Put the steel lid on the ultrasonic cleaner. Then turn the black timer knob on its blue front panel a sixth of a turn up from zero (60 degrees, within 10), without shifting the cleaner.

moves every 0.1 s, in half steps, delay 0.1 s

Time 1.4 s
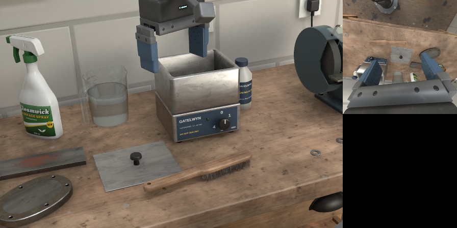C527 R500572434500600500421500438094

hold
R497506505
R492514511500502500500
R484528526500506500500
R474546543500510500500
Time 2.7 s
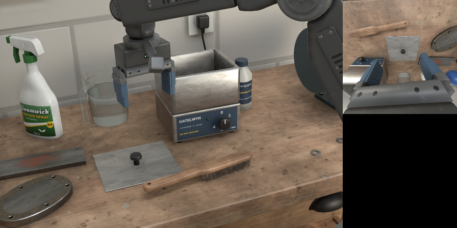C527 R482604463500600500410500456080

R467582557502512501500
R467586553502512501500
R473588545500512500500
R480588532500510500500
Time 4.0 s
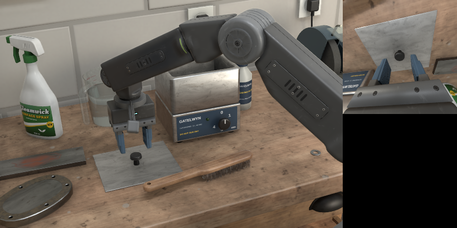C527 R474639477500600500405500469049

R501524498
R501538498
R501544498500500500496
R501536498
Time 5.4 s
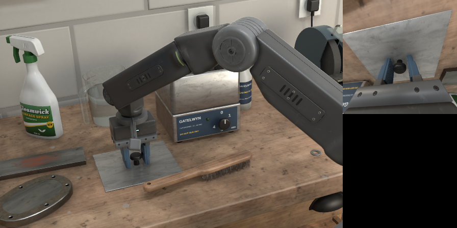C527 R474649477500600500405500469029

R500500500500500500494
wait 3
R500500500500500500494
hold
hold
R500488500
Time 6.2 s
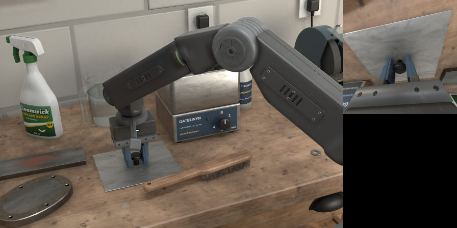C527 R474649477500600500405500469027

R500470500
R500442500
R498416499
R493400495
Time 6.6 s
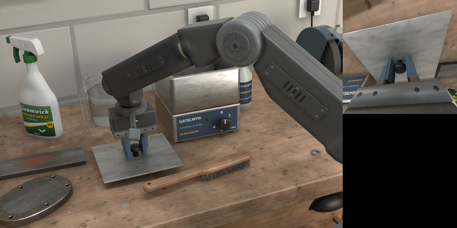C527 R474638477500600500405500469027

R490394490
R489392487
R489390487
R496392495
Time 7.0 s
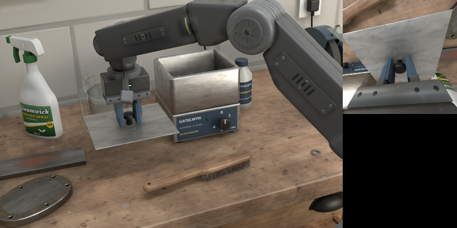C527 R472615474500600500405500469027

R509398511500502500500
R532416538
R550438560
R561464576
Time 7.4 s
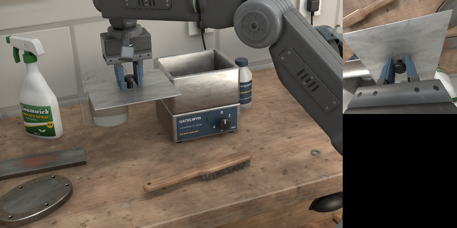C527 R478597481500600500405500470027

R567484582
R570498584
R570500584500502500500
R570502584
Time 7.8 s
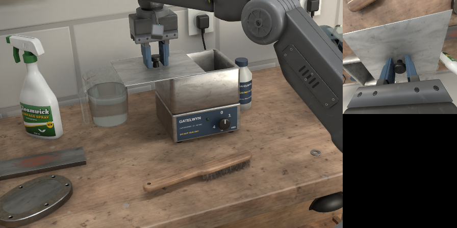C527 R492596499500600500404500470027

R570502584
R567504582
R561506576
R550512560
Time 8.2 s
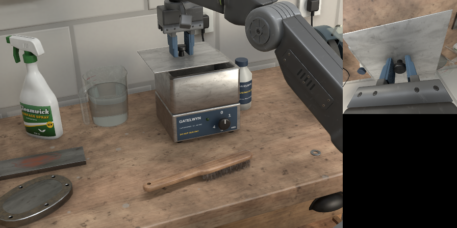C527 R506597516500600500404500471027

R538516547
R520518527
R509518511
hold
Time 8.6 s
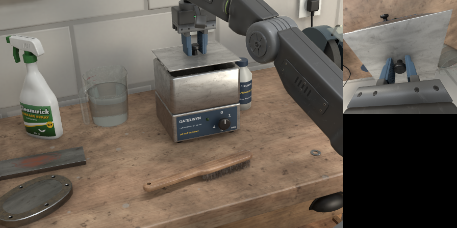C527 R512600522500600500404500471027

R500502500
hold
hold
hold
R500504500
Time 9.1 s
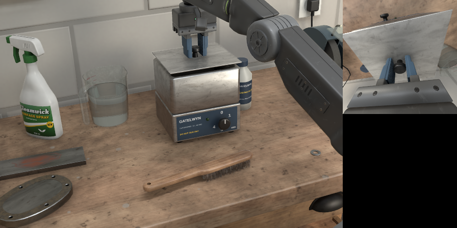C527 R512601522500600500404500471027

R500510500
R500514500501502498500
R500512500
R500508500500500500500
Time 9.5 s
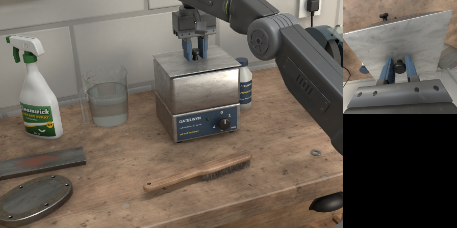C527 R512603522501600500404501472027

R500506500500500500517
hold
hold
hold
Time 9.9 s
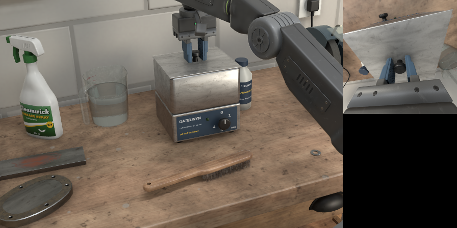C527 R512604522500600500404500472027

hold
hold
hold
hold
hold
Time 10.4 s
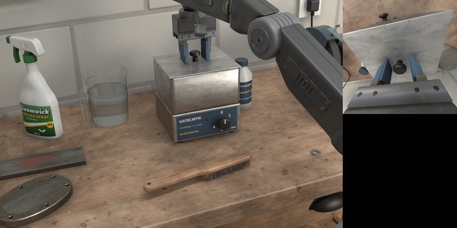C527 R512604522501600500404501472044

hold
R501488498
R503472492
R510462475505498496500
R520460458509498491500
R528468444511498488500
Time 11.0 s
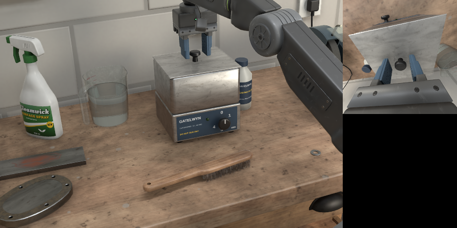C527 R513598519502600502404503471044

R533484433512496487500
R538496426514496483500
R541506419518496481500
R546514412521496478500
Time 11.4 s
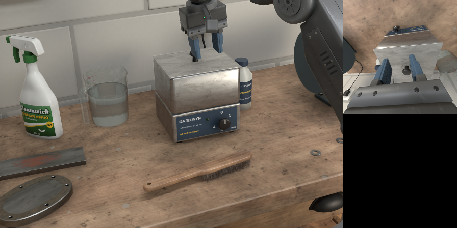C527 R520595505513598513406516470044

R545536419523494475500
R538562436524494473500
R524588463524494473500
R513604489523494475500
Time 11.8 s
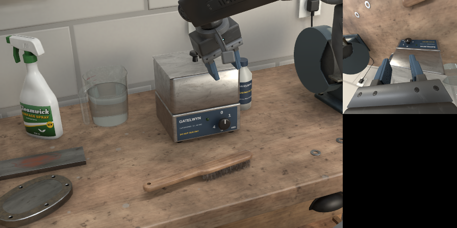C527 R528604490529591531412538471044

R505610506519496477500
R501604513517496480500
R500590514516496484500
R499574512514498488500
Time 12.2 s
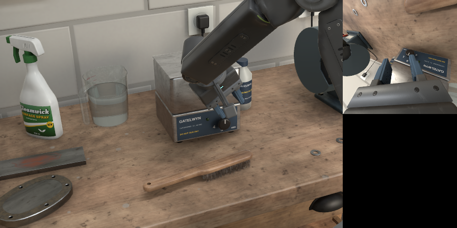C527 R529626491541580544421555475044

R500552507509498491500
R499532504506498495500
R500516503
R500508503501500498500
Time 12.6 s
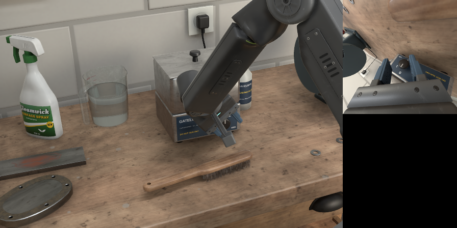C527 R529636492545574550424561477044

hold
hold
R501502506
R502508514
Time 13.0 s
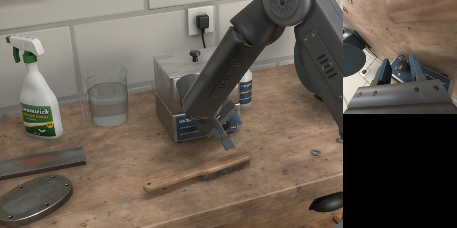C527 R529637493546574550425562478044

R502514521
R503516524
R503516524
R504516522
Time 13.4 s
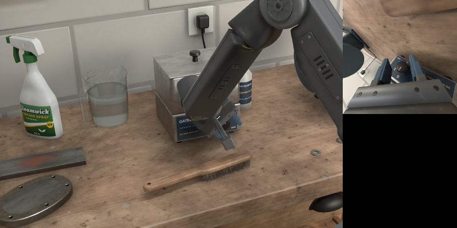C527 R530640497546574550425562478044

R501512516
R500506510
hold
hold
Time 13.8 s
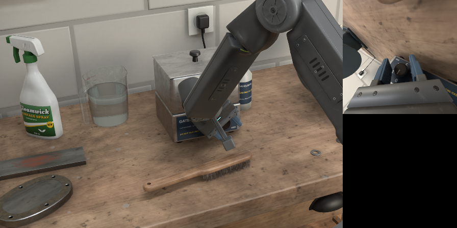C527 R530642500546574550425562477044

R500500500500500500494
hold
hold
hold
R500500500500500500494
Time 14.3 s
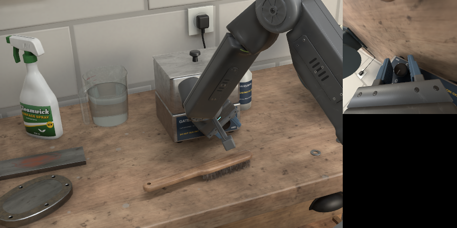C527 R530642500546574550425562477038

hold
R500500500500500500494
hold
hold
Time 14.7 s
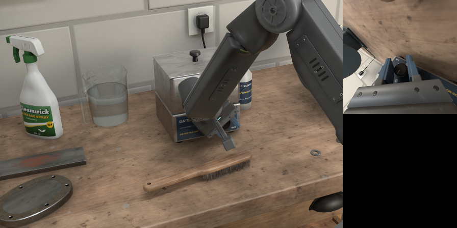C527 R530642500546574550425562477031

hold
R500500500498500506500
R498502499496500512500
R498502499493500520500
R498502499492500529500
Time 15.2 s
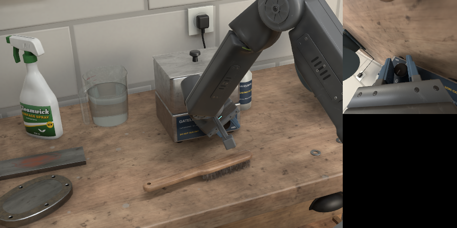C527 R530642500540579548420555476031

R497502498490500532500
R497502498490500535500
R497502498489500536500
R497502498489500536500
